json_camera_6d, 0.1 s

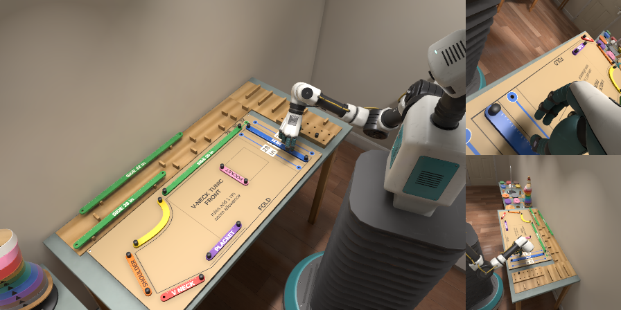R 241 -40 1627, -1 69 73, -38 67 -64, 20, tips 15 29 124, 24 65 125, 6 65 125, -10 40 66, -21 39 60. Base. Camera 1248, 0 -66 -75
{"arm": {"position": [0.241, -0.040, 1.627], "rotation": [0.926, 0.282, -0.249, -0.376, 0.670, -0.640], "gripper": 0.020, "thumb": [0.015, 0.029, 0.124], "index": [0.024, 0.065, 0.125], "middle": [0.006, 0.065, 0.125], "ring": [-0.010, 0.040, 0.066], "little": [-0.021, 0.039, 0.060]}, "base": [0.000, 0.000, 0.000]}

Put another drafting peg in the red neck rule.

{"arm": {"position": [0.286, -0.068, 1.650], "rotation": [0.956, 0.221, -0.195, -0.294, 0.691, -0.660], "gripper": 0.020, "thumb": [0.015, 0.029, 0.124], "index": [0.024, 0.064, 0.125], "middle": [0.006, 0.064, 0.125], "ring": [-0.010, 0.040, 0.065], "little": [-0.021, 0.039, 0.060]}, "base": [0.000, 0.000, 0.000]}
